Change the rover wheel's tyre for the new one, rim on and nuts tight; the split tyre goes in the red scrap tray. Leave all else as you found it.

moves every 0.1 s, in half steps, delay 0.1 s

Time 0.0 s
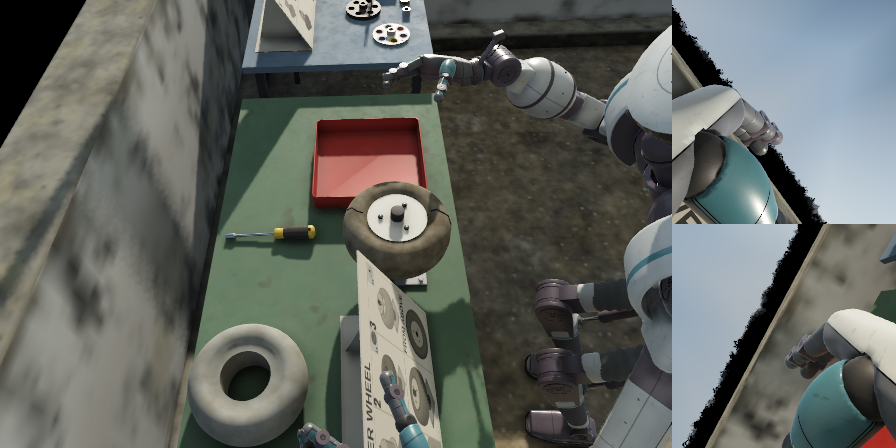C553 R537692496438494422422508562119t521486652i530630654m506630655e687757530 L498679305442485580576525560119t521513652i530370654m506370654e621783298

hold
R500496500 L500496500e505494491
R500484500e500484502 L500484500e513478478
R502470500e501470504 L502470500e520462469
R502458500e501460504 L502458500e518452469
R500450500e497456506 L502448500e512446470
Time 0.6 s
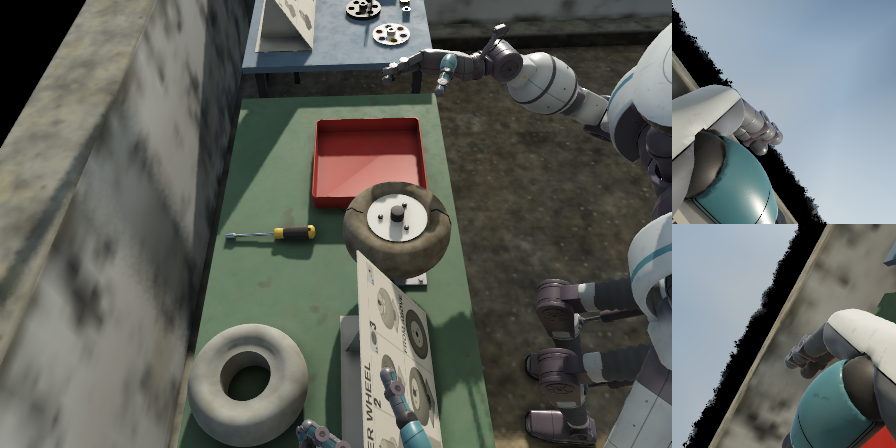C553 R537687496438494422422508562119t521486652i530630654m506630655e687754531 L498674305442484580576525560119t521513652i530370654m506370654e623778294

R500448500e495454507 L500448500e509446475
R500452500500500502500e497456504 L500452500500500502500e508450481
R500456500e498460502 L500458500e506454487
R500458500e498462502 L500460500e504456487
R500460500e498462502 L500460500e503456490
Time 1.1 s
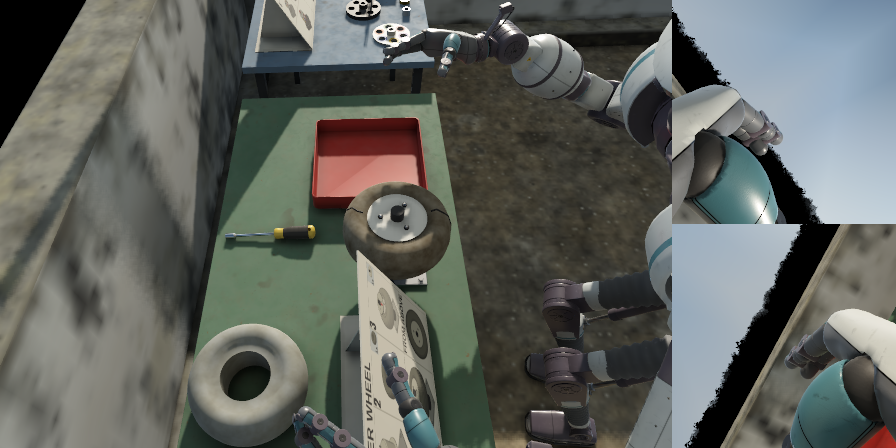C553 R537673496438494422421507562119t521486652i530630654m506630655e686742532 L498660305443484580576526560119t521513652i530370654m506370654e625764288

R500462500e498462502 L500460500e505458489
R500462500e498462500 L500462500e505458491
R500462500e498462500 L500462500e505458491
R500464500e500460500 L500462500e505458491
R500464500e500460502 L500464500e507456489
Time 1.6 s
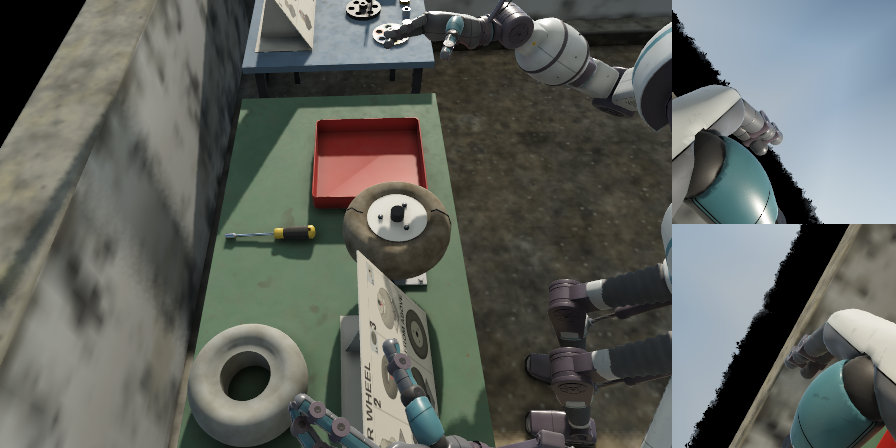C553 R537662496438494422422507562119t521486652i530630654m506630655e686731532 L498649305443484580576526560119t521513652i530370654m506370654e626752285

R500466500e502460500 L498468500500500498500e511456489
R498476500500500498500e508462497 L498476500e517458492
Re508476497 Le517472492
R500500500 L500502500
R500502500
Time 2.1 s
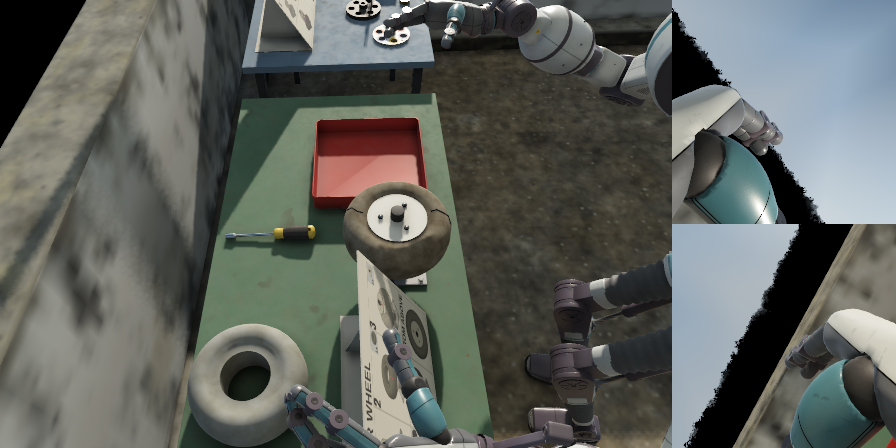C553 R537657496438494422422508561119t521486652i530630654m506630655e687721532 L498644305442484580576525560119t521514652i530370654m506370654e630742282

hold
hold
hold
B496497502
B488491508
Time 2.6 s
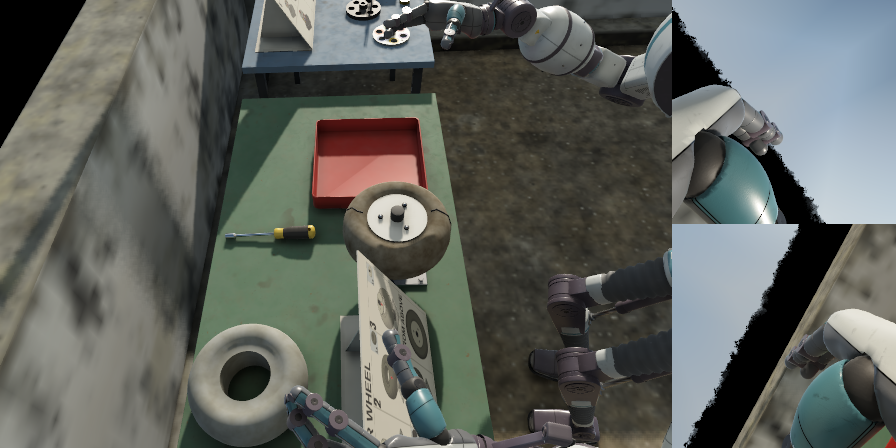C553 R537657496438494422422508561119t521486652i530630654m506630655e687722532 L498644305442484580576525560119t521514652i530370654m506370654e630742282

B478484516
B469477522
L510492503 B461471527
B457468530
B455467531
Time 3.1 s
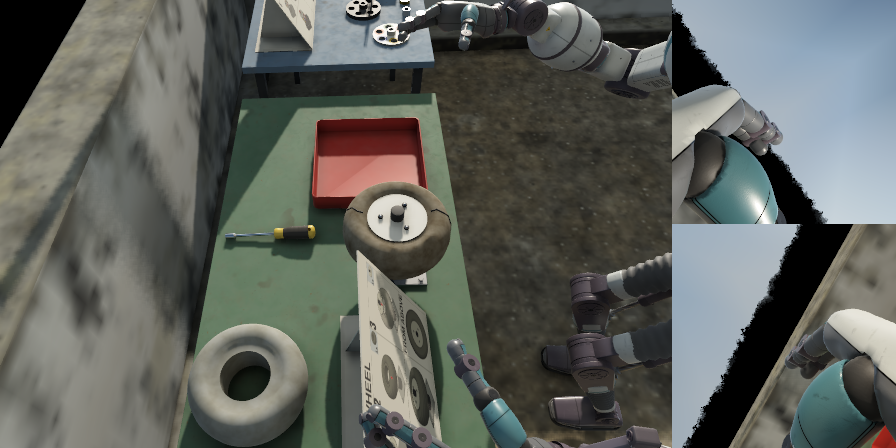C553 R547657493444494417417508555119t521486652i530630654m506630655e693722540 L523644300437484576572525565119t521514652i530370654m506370654e652742286

B457467530
B461470528
B467475523
B475482517
B485489511
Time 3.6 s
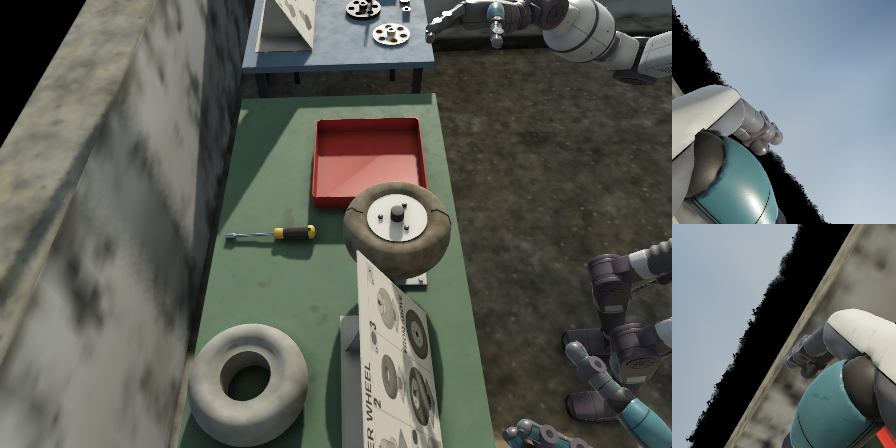C553 R562656492453494412412508547119t521486652i530630654m506630655e702722553 L558643298429484569564526572119t521514652i530370654m506370654e689742297

hold
hold
hold
hold
hold
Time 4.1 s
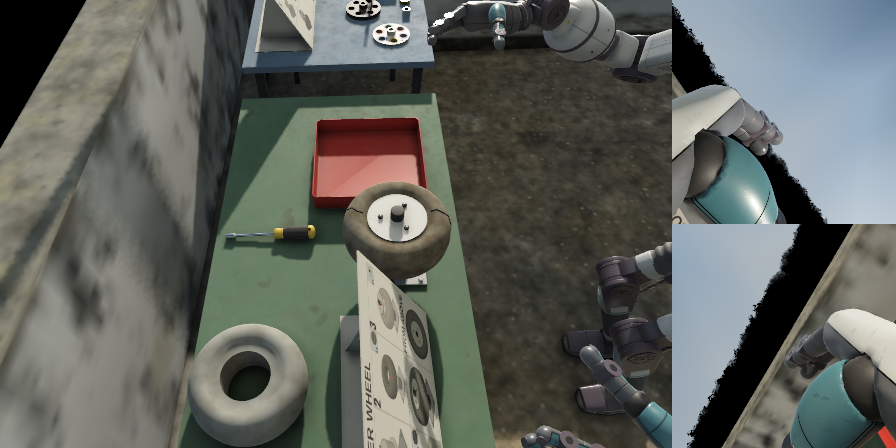C553 R562657491454494411411508545119t521486652i530630654m506630655e703722556 L560644296428484568563525573119t521514652i530370654m506370654e695742299

hold
hold
hold
E499496
E493478
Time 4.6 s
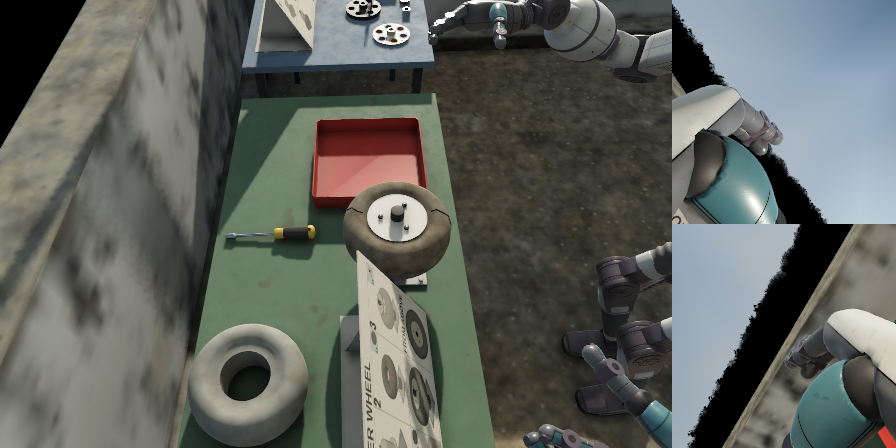C553 R562657491454494411411508545119t521486652i530630654m506630655e703722556 L561644297428484568563525573119t521514652i530370654m506370654e695742299

E485454
E480439
E482444
hold
hold
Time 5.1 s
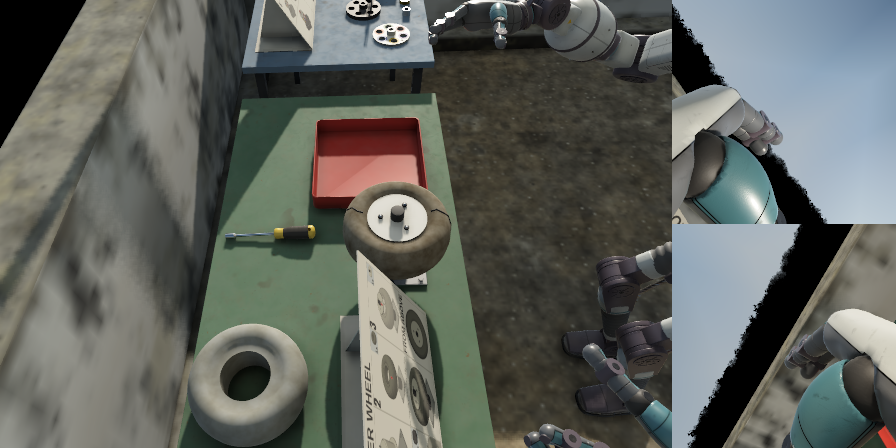C553 R562657492454494411411508545119t521486652i530630654m506630655e703722556 L561644297428484568563525573119t521514652i530370654m506370654e695742299

hold
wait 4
Lm500501500
Li498500500m500515501
Li495500500m500553484
Li493500499m502570455
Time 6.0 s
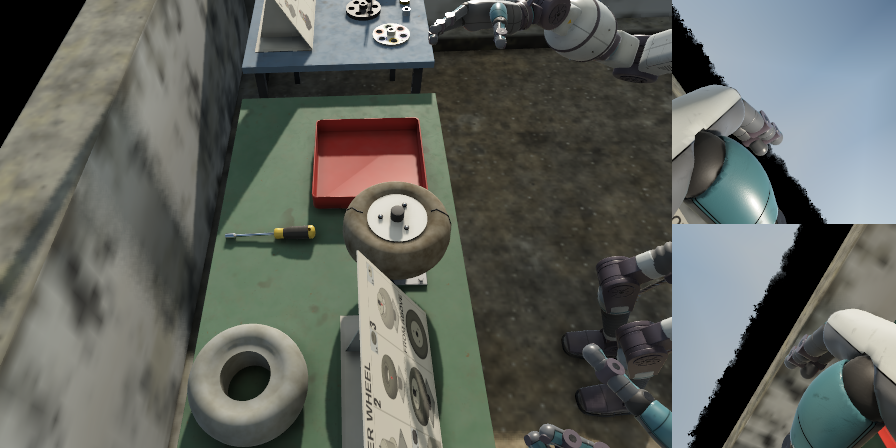C553 R562657492454494411411508545119t521486652i530630654m506630655e703722556 L561644297428484568563525573119t521514652i530370654m506373655e695742299

Li494500499m503555446
Lm502524459
hold
Lm500502492
Lm500500494
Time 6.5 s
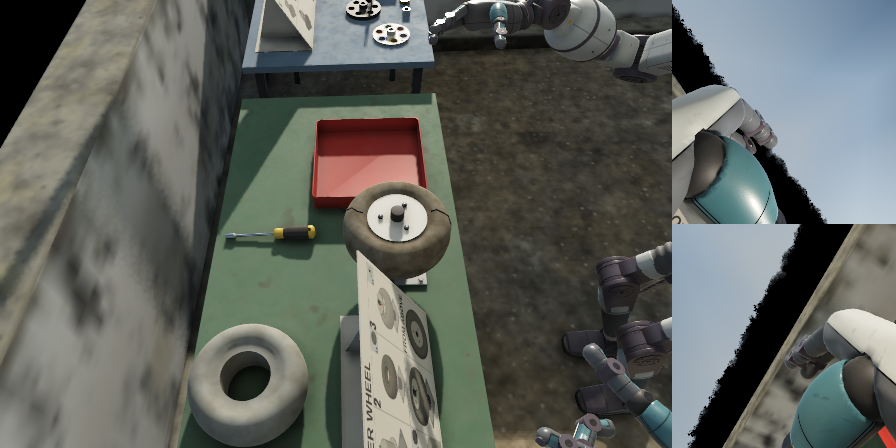C553 R562657492454494411411508545119t521486652i530630654m506630655e703722556 L561644297428484568563525573085t521514652i522371653m508445599e695742299

hold
hold
Ri499500500m500497500
Ri497500500m500476497
Ri494500499m501442479
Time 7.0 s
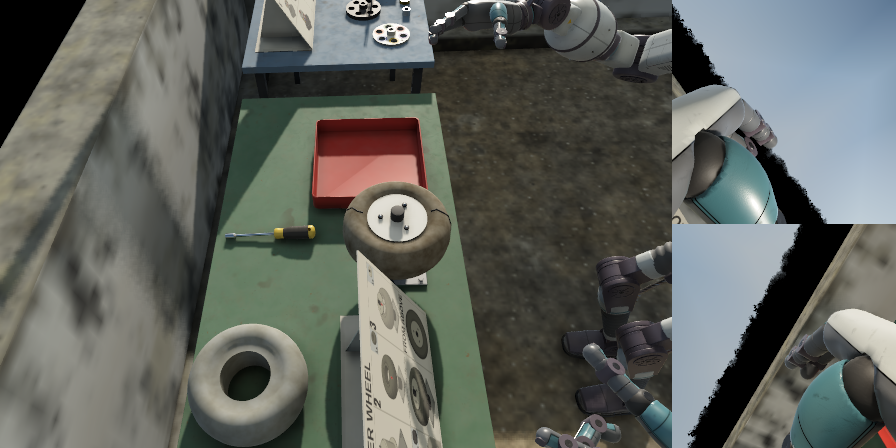C553 R562657492454494411411508545119t521486652i529630654m506628654e703722556 L561644297428484568563525573085t521514652i522371653m508445593e695742299

Ri493500499m502432450
Rm502452445
Rm502481461
Rm501496484
Rm500499495
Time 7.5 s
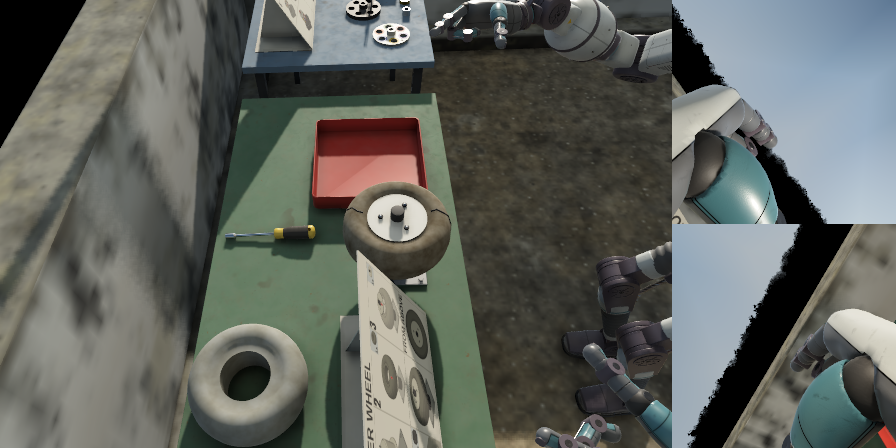C553 R562657492454494411411508545085t521486652i522629653m508555596e703722556 L561644297428484568563525573085t521514652i522371653m508445593e695742299

Rm500500498
Rm500500499
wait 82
R500500498
R500496494496498500500
R500492488492496498500
R498490482490494496500e488494506
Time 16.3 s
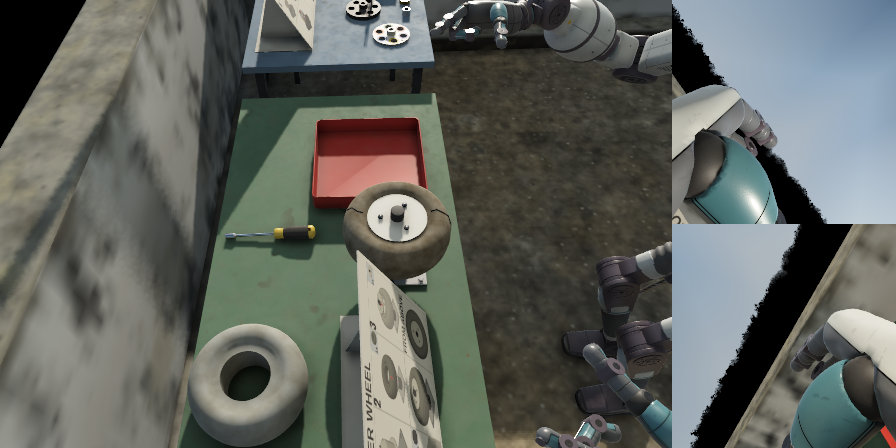C553 R563656491455492411411509544085t521486652i522629653m508554593e703722555 L561644297428484568563525573085t521514652i522371653m508445593e695742299

R497486478486490496500e486488510
R499482474482488496500e482490510
R499482468480488494500e478492509
R499478464476486493500e474490509
R499474460472484489500e472488509
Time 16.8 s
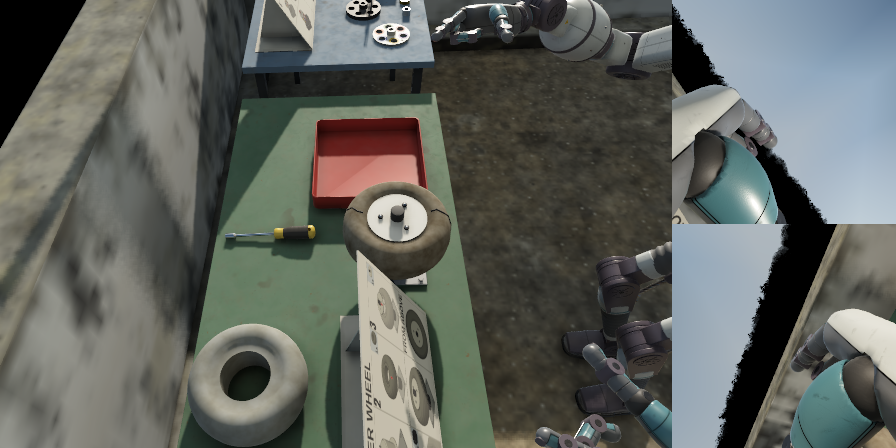C553 R562652484462482409408518535085t521486652i522629653m508554593e698720557 L561644297428484568563525573085t521514652i522371653m508445593e695742299

R499472458470482487500e468486511
R501470456470480487500e466482513
R501472456468478483500e464480515
R499470456463476479500e462478515
R499470456463476477500e460476515
